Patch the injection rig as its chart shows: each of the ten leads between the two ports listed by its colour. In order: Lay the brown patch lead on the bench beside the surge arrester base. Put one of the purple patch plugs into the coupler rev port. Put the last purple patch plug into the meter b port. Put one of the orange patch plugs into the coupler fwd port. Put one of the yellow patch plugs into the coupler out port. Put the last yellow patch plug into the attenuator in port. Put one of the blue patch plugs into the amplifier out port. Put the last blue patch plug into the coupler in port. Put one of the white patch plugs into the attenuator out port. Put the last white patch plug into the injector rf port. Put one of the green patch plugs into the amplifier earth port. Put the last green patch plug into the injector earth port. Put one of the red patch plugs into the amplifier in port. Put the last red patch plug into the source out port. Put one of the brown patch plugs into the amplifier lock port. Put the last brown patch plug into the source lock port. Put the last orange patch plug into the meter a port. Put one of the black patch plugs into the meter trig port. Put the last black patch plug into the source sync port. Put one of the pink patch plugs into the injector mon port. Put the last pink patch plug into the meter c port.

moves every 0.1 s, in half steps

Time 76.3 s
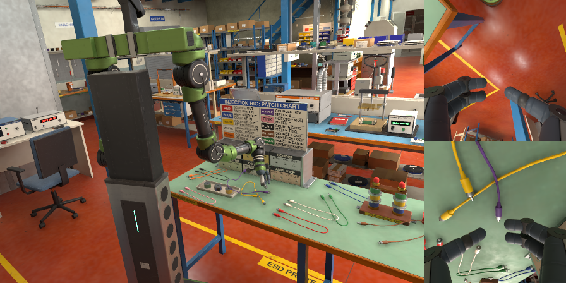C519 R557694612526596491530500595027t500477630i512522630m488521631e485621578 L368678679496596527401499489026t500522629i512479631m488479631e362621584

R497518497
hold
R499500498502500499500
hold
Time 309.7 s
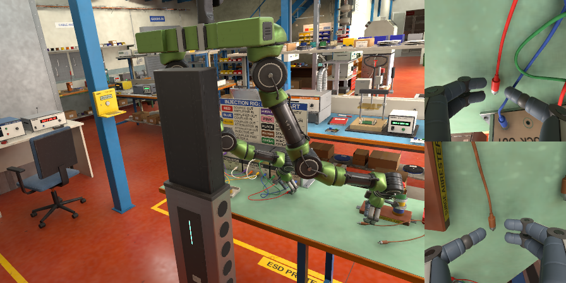C519 R651697527473596508470500405027t500478630i512522631m488521631e578616512 L586703611524596514450500587026t500522629i512479631m488478631e504610584

L497520500
hold
hold
hold
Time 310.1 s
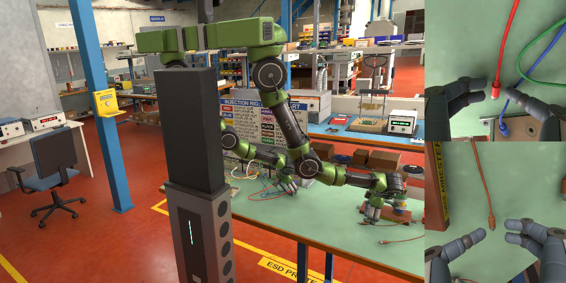C519 R651697527473596508470500405027t500478630i512522631m488521631e578616512 L586705610524596514450500587026t500522629i512480630m488478631e506609584

Li500499501
Li500498501
hold
Lt500495500i500504501m500505500
hold
Lm500505500
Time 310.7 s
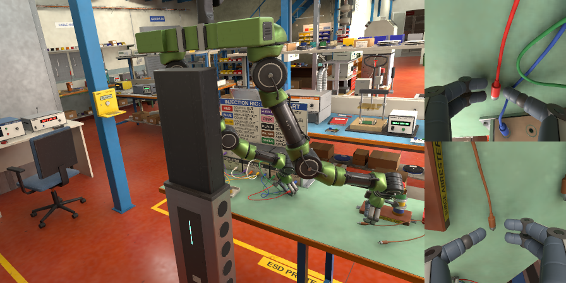C519 R651697527473596508470500405027t500478630i512522631m488521631e578616512 L586705610524596514450500587020t500519629i512482630m488481631e506609585

Lt500495500i500504501m500505500
Lt500496500i500504501m500505500
Lt500496500i500504501m500505500
Lt500496500i500504501m500505500
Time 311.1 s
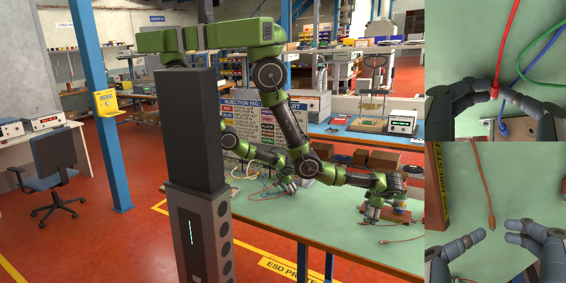C519 R651697527473596508470500405027t500478630i512522631m488521631e578616512 L586705610524596514450500587011t500514629i512486630m488487631e506609585

Lt500496500i500504501m500505500
Lt500499500i500500501m500501500
Lt500491494i500506497m500508496
Lt500482487i500513493m500515491
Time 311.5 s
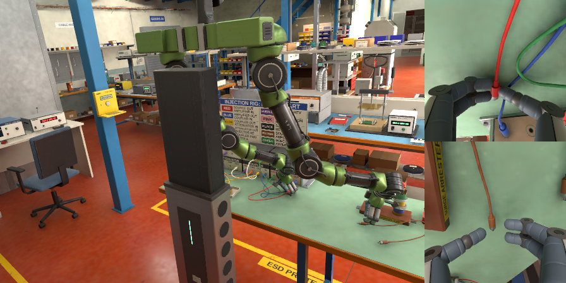C519 R651697527473596508470500405027t500478630i512522631m488521631e578616512 L586705610524596514450500587008t500513629i512488630m488488631e506609584

Lt500477481i500518489m500519487
Lt500480484
hold
Lt500482486
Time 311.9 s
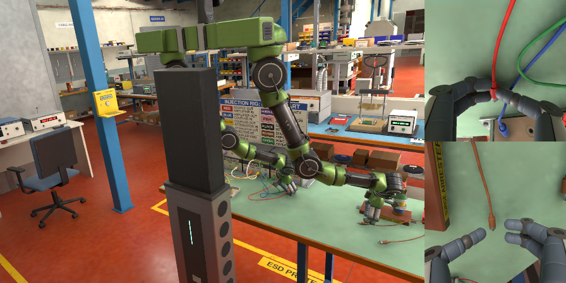C519 R651697527473596508470500405027t500478630i512522631m488521631e578616512 L586705610524596514450500587004t500509626i512488630m488488631e506609585

hold
hold
hold
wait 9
R495508504502502499500
